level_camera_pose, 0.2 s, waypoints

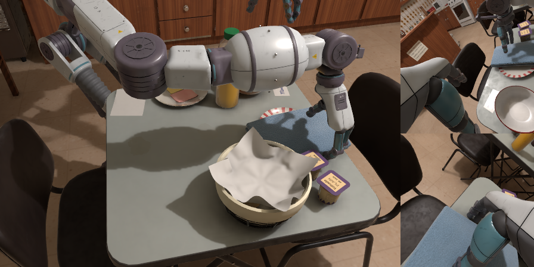R 341 641 701, -12 93 35, 31 37 -88, 108, tips 21 -6 153, 30 122 154, 6 122 154. L 228 457 1073, 0 100 0, -86 0 52, 119, tips 22 14 152, 30 -130 154, 6 -130 154. Camera 1413, 0 68 73, 100 0 0
R585660425488593535531537412108t500500500i500500500m500500500 L557614518500600500414500552119t500500500i500500500m500500500

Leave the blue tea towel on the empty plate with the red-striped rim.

R583660429488593535531537413108
